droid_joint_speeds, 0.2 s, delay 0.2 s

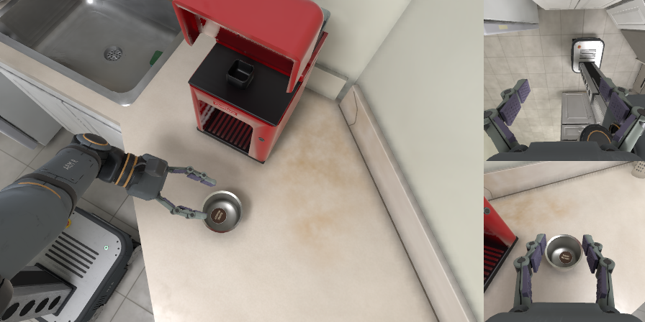R joints -40 125 122 43 -83 -34, 427 -536 1083, 23 -85 -48, -97 -26 0, 60. L joints 25 146 121 150 -88 17, 307 302 1355, 0 0 -100, 0 -100 0, 106. Torso joints 808. Camera 328 -649 1688, 33 12 -94, 48 -88 5

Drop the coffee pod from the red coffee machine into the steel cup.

done
